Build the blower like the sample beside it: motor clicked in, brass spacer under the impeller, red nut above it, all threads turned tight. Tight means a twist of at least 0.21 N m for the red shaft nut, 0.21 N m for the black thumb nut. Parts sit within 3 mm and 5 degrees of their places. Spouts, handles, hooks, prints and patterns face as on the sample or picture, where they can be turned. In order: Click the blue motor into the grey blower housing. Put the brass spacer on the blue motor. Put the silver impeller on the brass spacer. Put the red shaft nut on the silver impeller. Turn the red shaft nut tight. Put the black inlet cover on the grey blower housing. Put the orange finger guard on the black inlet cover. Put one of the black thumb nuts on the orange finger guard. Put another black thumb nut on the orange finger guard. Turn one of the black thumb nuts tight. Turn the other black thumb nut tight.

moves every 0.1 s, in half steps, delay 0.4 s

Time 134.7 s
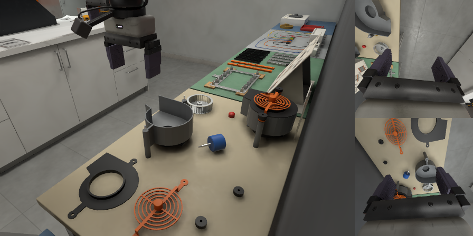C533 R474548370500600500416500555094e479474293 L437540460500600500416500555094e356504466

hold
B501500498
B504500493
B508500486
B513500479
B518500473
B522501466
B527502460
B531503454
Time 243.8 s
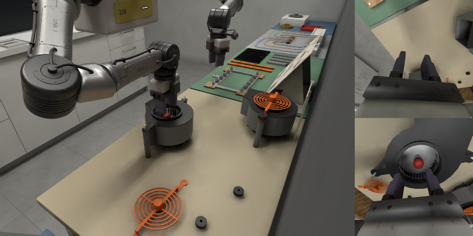C533 R488598409501600500555500584038e430546351 L540587489500600500542500409038e568527565

R496536397
R496534397
R495534399
R495534401
R495534399e493490496
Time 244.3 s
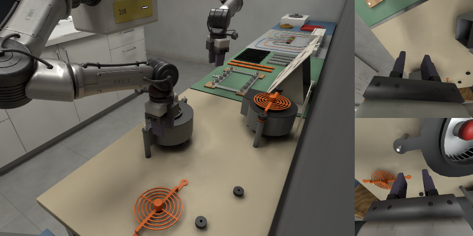C533 R487607381500600500555499584038e415539348 L540587489500600500542500409038e568527565

R497534402 Le502494498
R496530407
R497522432
R498514457500500500500
R500508480
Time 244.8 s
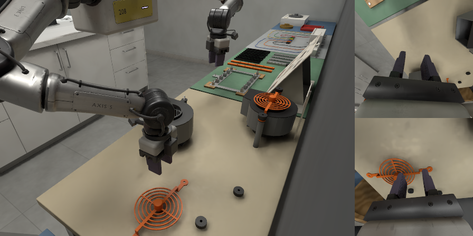C533 R486616353500600500555500584038e411537347 L540588489500600500542500409038e568527565

hold
hold
hold
R498510500
R498522500
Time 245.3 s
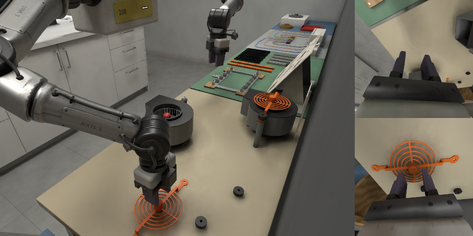C533 R485620342500600500555499584038e412538347 L540587489500600500542500409038e568526564

R498534500
R498540500500500502500
R498536500
R500526500
R498514500
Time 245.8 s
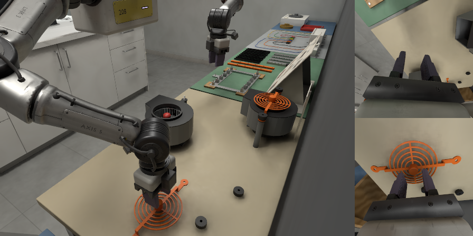C533 R485623342501600500555499584038e413540348 L540587489500600500542500409038e568526564

hold
hold
R502498500500500500462
hold
hold
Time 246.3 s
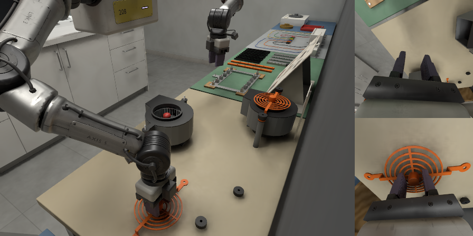C533 R484630342500600500555500584038e415543349 L540587489500600500542500409038e568526564

hold
hold
hold
hold
hold
R500484500
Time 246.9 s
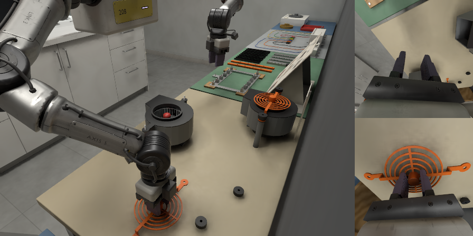C533 R485630342500600500555500584023e415543349 L540587489500600500542500409038e568526564

R500464500
R500436500
R500414508
R500406529
R502414551
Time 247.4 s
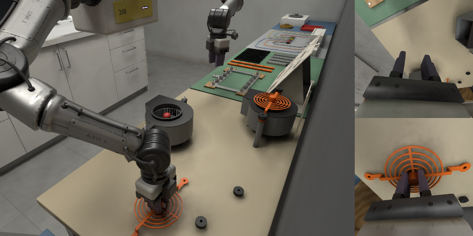C533 R485626342500600500555500584021e414541349 L540587489500600500542500409038e568526564

R505436576500498500500e493478495
R506456593e505490497
R506470603500498500500e515500499
R506480605502496500500
R506482605
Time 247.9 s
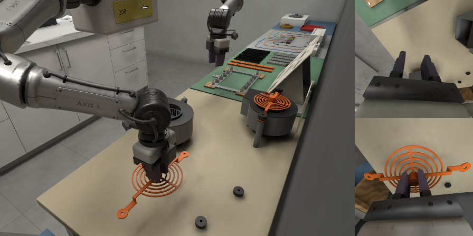C533 R485604353500600500554500584021e408532346 L540587489500600500542500409038e568526564

R504482605
R506482605500498502500
R506482605500496502500
R505482607e563526510
R504484605502498500500e570528516
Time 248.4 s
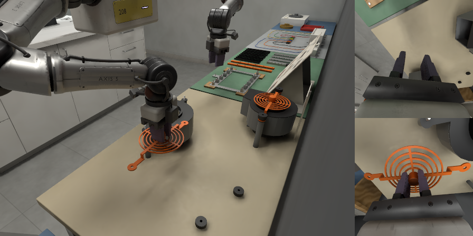C533 R487598381500600500553500585021e414535347 L540587489500600500542500409038e568526564

R504488603502496500500e573534521
R506492595e574534527
R505504570
R502512541
R499510516
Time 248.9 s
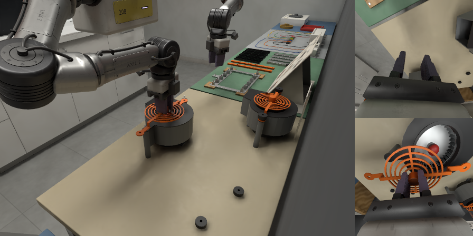C533 R488593410499600500550500587021e432543350 L540587489500600500542500409038e568526564

R499504504
hold
hold
R502506498500498500500
R503514496
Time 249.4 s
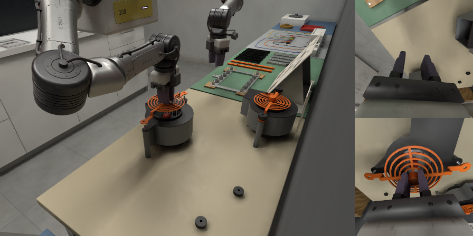C533 R488595420499600501550500587021e440548354 L540587489500600500542500409038e568526564

R502514498
R500512500
R500512500
R500510500
R500506500
hold
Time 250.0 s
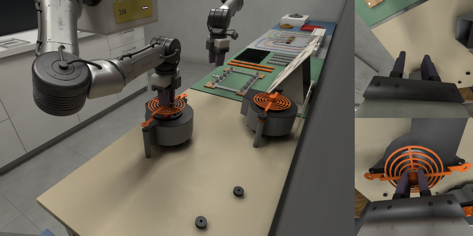C533 R489598420499600500549500587021e440549355 L540587489500600500542500409038e568526564

hold
hold
R500504500
R500510500
R500512500
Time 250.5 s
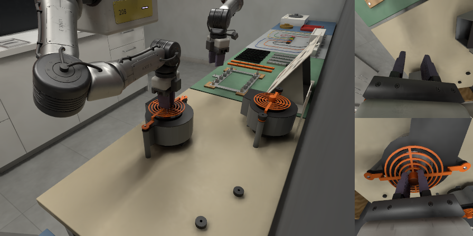C533 R489599420499600500549500587021e439550355 L540587489500600500542500409038e568526564

R500510500500500500517
hold
hold
hold
hold
R502500500
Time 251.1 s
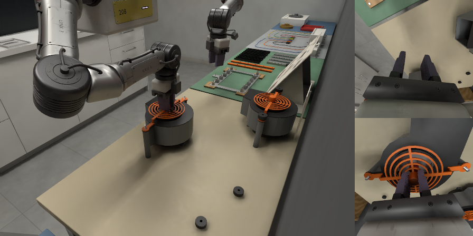C533 R489601420499600501549500587025e439551355 L540587489500600500542500409038e568526564

hold
R500500500
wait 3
R500484500
R503468496500498500504
R516454481500494500500
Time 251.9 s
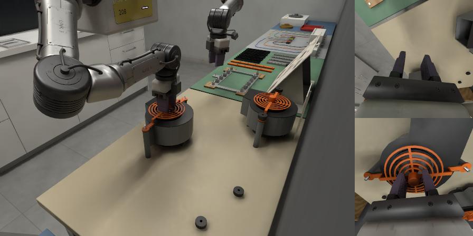C533 R489602420499600500549500587038e439551356 L540587489500600500542500409038e568526564

R532454460500486500500
R548480440500478500500
R557516428500474500500
R560536424500474500500
R560542424500474498500e507488497
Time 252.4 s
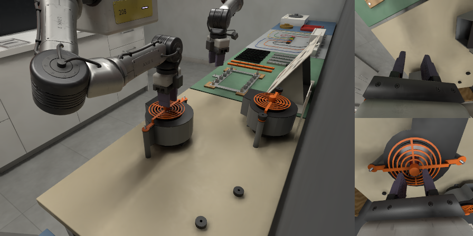C533 R494592414499600500542500591042e440546353 L540587489500600500542500409038e568526564

R561544426500472498500
R562544425500472500500
R560544424498474500500
R559544426498474498500
R559544426500472498500
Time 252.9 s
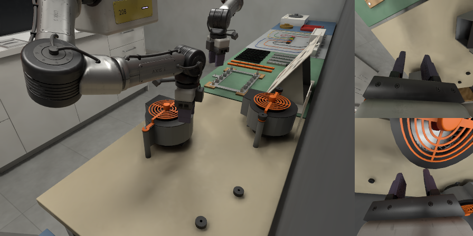C533 R510602394499600501518499598042e441542352 L540587489500600500542500409038e568526564

R561544426500472498500
R562544425498474498500
R561544426498474500500
R559542430500474500500e559508532
R554540433498474498500e560506534
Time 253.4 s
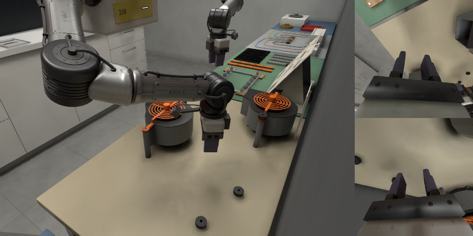C533 R525613375499600501495499600042e449544355 L540587489500600500542500409038e568526564

R541530449498480498500e549508532
R527520469498488500500
R513512486
hold
hold
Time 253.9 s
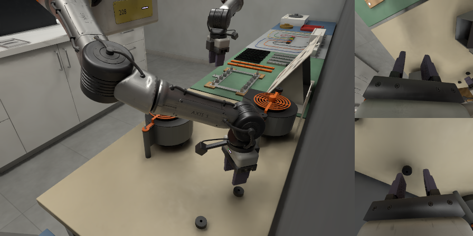C533 R539623357500600500473500596042e464546364 L540587489500600500542500409038e568526564

hold
R500510500
R500522498
R500536498
R498542500
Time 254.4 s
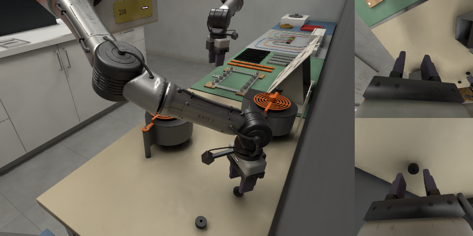C533 R541624355500600500471500596042e466547366 L540587489500600500542500409038e568526564

R500536500
R500526500
R500514500
hold
hold
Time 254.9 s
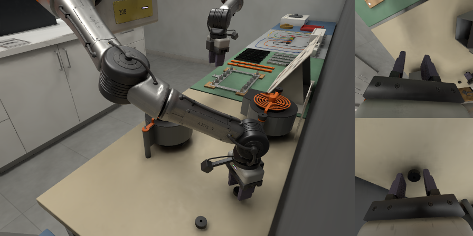C533 R541634355500600500471500596042e469551370 L540587489500600500542500409038e568526564

R500500500500500500460
R500500500502500500460
R500500500502500500460
R500500500500500500462
R500500500
hold
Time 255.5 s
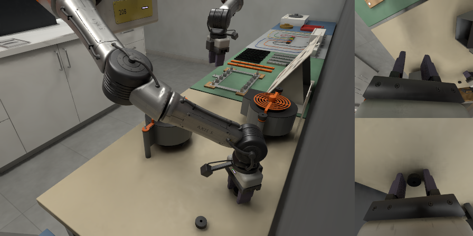C533 R540635355500600500471500596033e469553371 L540587489500600500542500409038e568526564

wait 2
R500484502
R499468506500496500500
R491450527500482500500
R477442553500470500500
R467448575500460500500
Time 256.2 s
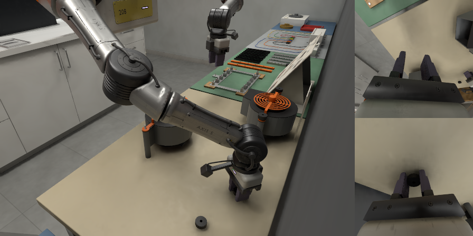C533 R540634355500600500471500596027e469552371 L540587489500600500542500409038e568526564

R465458587502452500500e466474467
R463464593502448500500
R463466593502448500500
R463470595500448500500
R463470595500448502500
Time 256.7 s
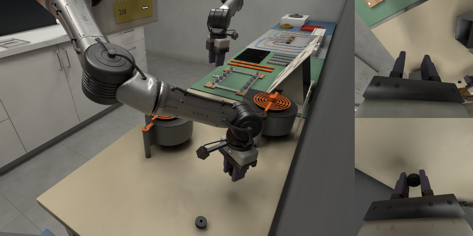C533 R535621367500600499449501586027e459545360 L540587489500600500542500409038e568526564

R463468595500448502500
R463468593502448500500
R463468593502448500500e518486503
R463468593500448502500
R463468593500448502500
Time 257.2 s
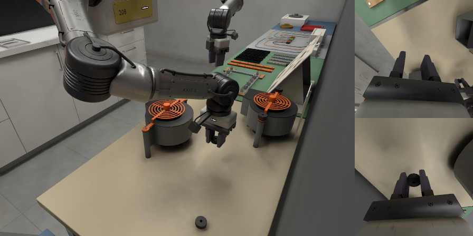C533 R525612393500600499415501552027e456542357 L540587489500600500542500409038e568526564

R463468595502448500500
R463468593502448500500
R464468591500448500500
R466474591500450500500
R467480585500454502500
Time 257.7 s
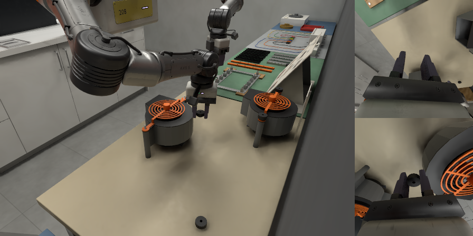C533 R515604418500600500400500505027e462539360 L540587489500600500542500409038e568526564

R475494562500466502500
R487506536500480500500
R493508515502490500500
R497504504
hold
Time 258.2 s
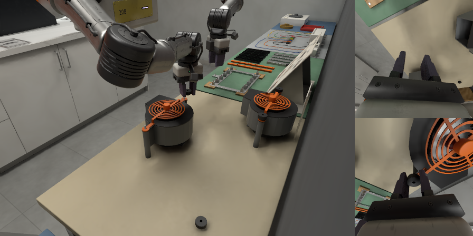C533 R506597442500600499408500460027e475539368 L540587489500600500542500409038e568526564

hold
R500510500498500500500
R500520500
R500522500
R502518500
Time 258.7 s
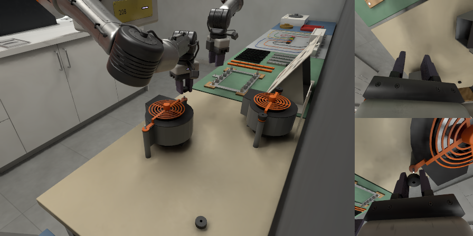C533 R505598445500600500411500454027e476540369 L540587489500600500542500409038e568526564

R502514500
R500514500
R500514500
R500512500
R500506500498500498500
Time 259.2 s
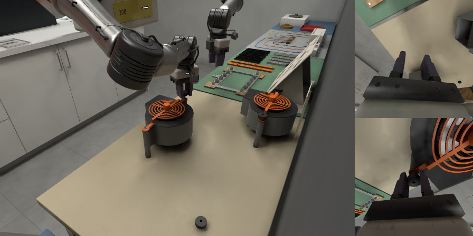C533 R505603445500600499411500454027e475543370 L540587489500600500542500409038e568526564

hold
hold
hold
R500506500500540500500e494512501
R500506500500580498500
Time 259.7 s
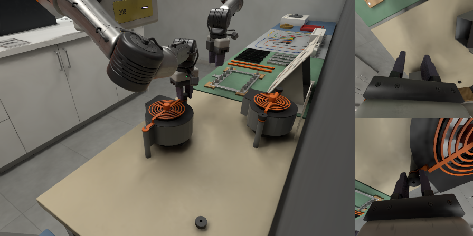C533 R505605445501600499411500454027e475544371 L540587489500600500542500409038e568526564

R500506500500596498500
R500506500500598498500
R500506500500598498500
R500506500500594498500
R500506500500576498500
R500506500498552498511
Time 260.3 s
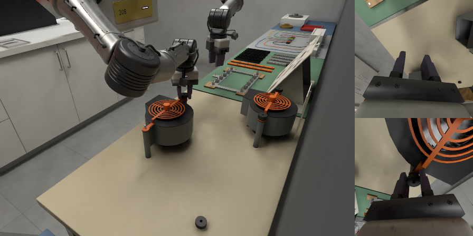C533 R505605445500600499400500508027e471551371 L540587489500600500542500409038e568526564

R500506500498528498500
hold
hold
hold
hold
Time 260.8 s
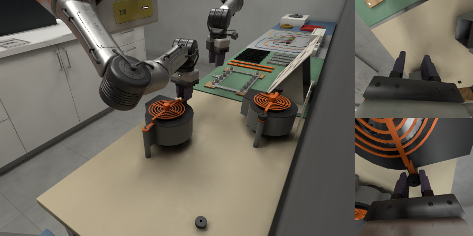C533 R505605445500600499427501568027e467558373 L540587489500600500542500409038e568526564

R500498500
hold
hold
hold
R500482500
R501462496500500500504
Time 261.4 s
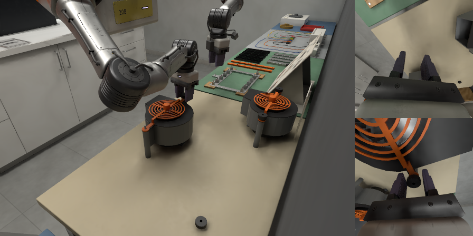C533 R505605445501600498428502569038e466558373 L540587489500600500542500409038e568526564

R502440478
R503430456
R505454425
R507492402
R507520391
R507530391502502500500e430474454
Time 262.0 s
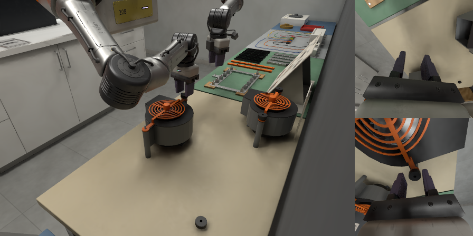C533 R505596442501600499428502569042e466552369 L540587489500600500542500409038e568526564

R507532393
R507530391500500500500
R507532393
R507532393
R507532393
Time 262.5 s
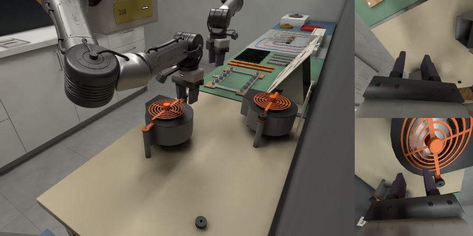C533 R507597412500600499428501570042e449544355 L540587489500600500542500409038e568526565

R507532393
R507532393
R507532393
R507530393
R507530393
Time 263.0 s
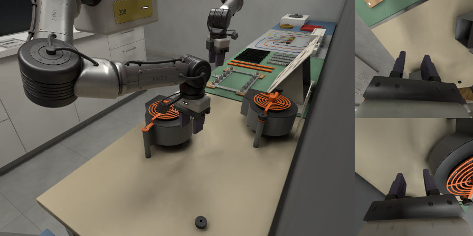C533 R509606383500600499428501570042e436541350 L540587489500600500542500409038e568526564

R507532393e506496499
R508532396500500500500
R510534398
R506538405
R505536434
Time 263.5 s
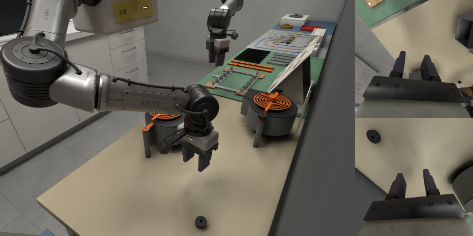C533 R510613356500600499428501570042e434541350 L540587489500600500542500409038e568526564

R503530464
R502518488
R500506498
hold
hold
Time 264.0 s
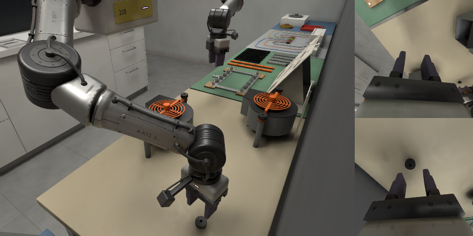C533 R512623332500600500428500570042e440544353 L540587489500600500542500409038e568526564

R500512500500502500500
R498524498502502500500
R498536500
R498540500
R500536500
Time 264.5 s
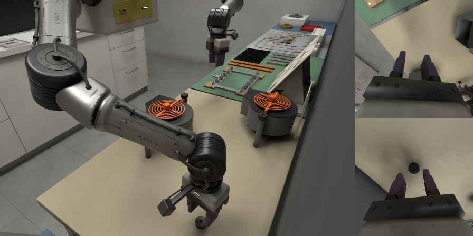C533 R512626332500600500429500570042e441545353 L540587489500600500542500409038e568526564

R500526500
R500514500
hold
hold
R500500500500500500460
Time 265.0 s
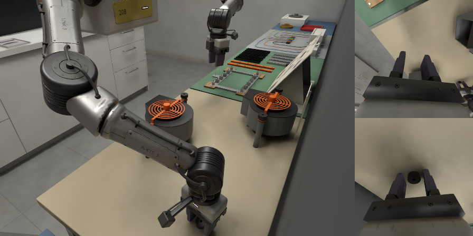C533 R512634332500600500429500570042e444550356 L540587489500600500542500409038e568526564

R500500500500500500460
R500500500500500500460
hold
R500500500500500500465
hold
hold
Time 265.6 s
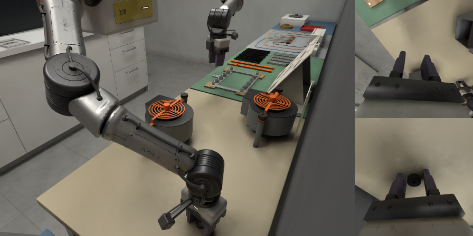C533 R512635332500600500429500570035e444550357 L540587489500600500542500409038e568526564

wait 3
R500486502500498500500 L492502490500502500503
R494470509500494498500 L480504476500506500500
R480456529500476498500 L466508455500510500500
R463450554500456500500e439460468 L453512440500512500500
R453452572500442502500 L443514430500516500500
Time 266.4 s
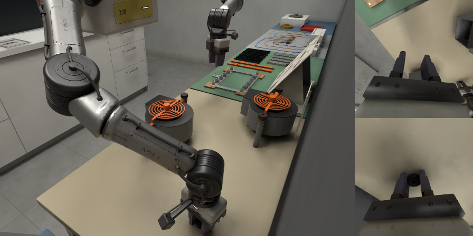C533 R512633332500600500428500569027e444550356 L539588488500600500541500409038e569527563

R450456578502438500500 L439516427500516500500e505526391
R449460582502436500500 L439516425500516500500e499524390
R447462583500434500500 L439514425500518500500e491526392
R447462583500434500500 L439514425500518500500e482528395
R447460581502434502500 L441514425498516500500e477522400
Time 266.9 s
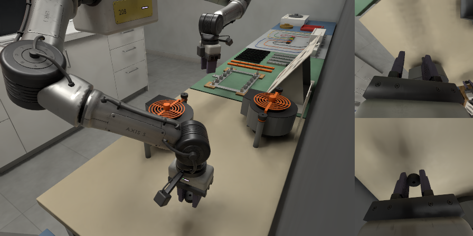C533 R503621347501600500407501536027e428541349 L527591472500600500530500405041e571533540

R449460582502434502500 L443514428498516500500e473520407
R449460582502436500500 L448512435500514502500e470516417
R449460584502436500500 L460510453500510502500
R449462582500434500500 L475506471500506500500
R452464580500436500500 L491504486500504500500
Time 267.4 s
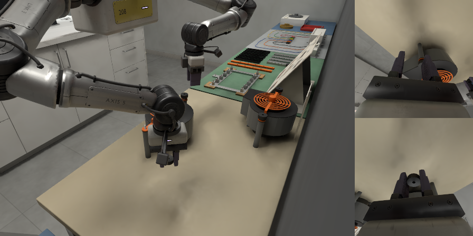C533 R489610369500600500403500476027e416534346 L511595452500600500515500401041e566540512

R455464575500442502500
R466472557502456502500
R479484535502472500500
R489494516500488500500
R497498505500496500500
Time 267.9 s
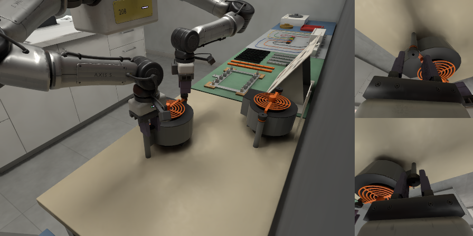C533 R475600390500600500433500426027e411531346 L505596444499600500509500400041e562542502

hold
hold
R500510500 L500508502
R500520500 L498518502500500498500
R500522500 L498528502500498498500
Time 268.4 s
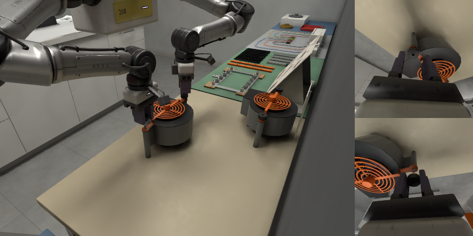C533 R472598395500600500443500418027e411530345 L505596444499600500509500400041e562542503

R500518500 L498534500
R500516500 L500530500
R500514500 L500520500
R500514500 L502512500
R500512500
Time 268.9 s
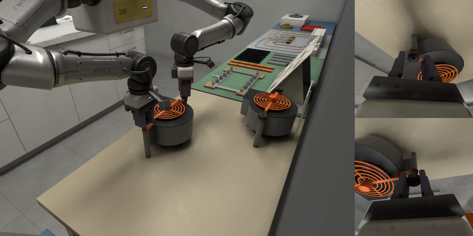C533 R472602395500600500443500418027e412532346 L504602445500600500510500400041e561545503

L500500500
hold
L500500502500500500460
hold
hold
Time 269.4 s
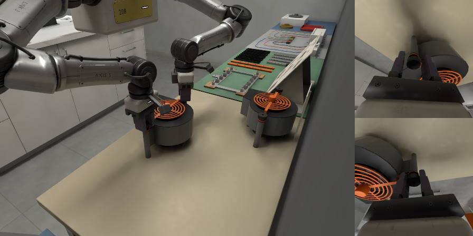C533 R472604395500600500443500418027e412533346 L505605445500600500510500400041e560547503

hold
hold
hold
hold
hold
hold
